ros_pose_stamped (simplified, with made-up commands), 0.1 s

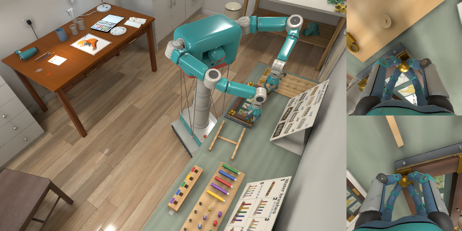R 553 10 57, 0 -1 -100, -84 54 -1, 19, tips 0 -16 123, 17 0 123, 0 16 123, -15 0 123. L 403 294 56, 0 0 -100, 79 61 0, 18, tips 0 15 123, 17 0 123, 0 -17 123, -15 0 123. Base. Camera 1181 -839 1246, -58 27 -77, 47 88 -4
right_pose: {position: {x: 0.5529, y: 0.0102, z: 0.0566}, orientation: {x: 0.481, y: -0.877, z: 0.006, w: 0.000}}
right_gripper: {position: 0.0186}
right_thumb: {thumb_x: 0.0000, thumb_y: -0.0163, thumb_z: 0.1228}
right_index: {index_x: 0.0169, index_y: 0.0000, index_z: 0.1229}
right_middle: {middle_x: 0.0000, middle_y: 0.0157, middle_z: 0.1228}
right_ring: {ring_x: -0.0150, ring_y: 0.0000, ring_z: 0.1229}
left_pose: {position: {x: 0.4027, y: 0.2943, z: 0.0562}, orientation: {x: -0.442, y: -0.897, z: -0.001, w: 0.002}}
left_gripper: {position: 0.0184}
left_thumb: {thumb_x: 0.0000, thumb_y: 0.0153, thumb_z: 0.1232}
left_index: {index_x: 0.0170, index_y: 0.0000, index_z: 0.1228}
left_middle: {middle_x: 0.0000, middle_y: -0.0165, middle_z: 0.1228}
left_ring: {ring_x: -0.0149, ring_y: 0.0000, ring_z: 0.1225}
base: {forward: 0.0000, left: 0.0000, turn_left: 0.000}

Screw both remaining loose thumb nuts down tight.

right_pose: {position: {x: 0.5522, y: 0.0110, z: 0.0570}, orientation: {x: 0.242, y: -0.970, z: 0.004, w: 0.000}}
right_gripper: {position: 0.0037}
right_thumb: {thumb_x: 0.0000, thumb_y: -0.0091, thumb_z: 0.1195}
right_index: {index_x: 0.0047, index_y: 0.0000, index_z: 0.1173}
right_middle: {middle_x: 0.0000, middle_y: 0.0039, middle_z: 0.1171}
right_ring: {ring_x: -0.0040, ring_y: 0.0000, ring_z: 0.1178}
left_pose: {position: {x: 0.4018, y: 0.2953, z: 0.0553}, orientation: {x: -0.658, y: -0.753, z: 0.002, w: 0.002}}
left_gripper: {position: 0.0036}
left_thumb: {thumb_x: 0.0000, thumb_y: 0.0042, thumb_z: 0.1181}
left_index: {index_x: 0.0003, index_y: 0.0000, index_z: 0.1142}
left_middle: {middle_x: 0.0020, middle_y: -0.0003, middle_z: 0.1138}
left_ring: {ring_x: 0.0002, ring_y: 0.0000, ring_z: 0.1146}
base: {forward: -0.0001, left: 0.0000, turn_left: 0.000}
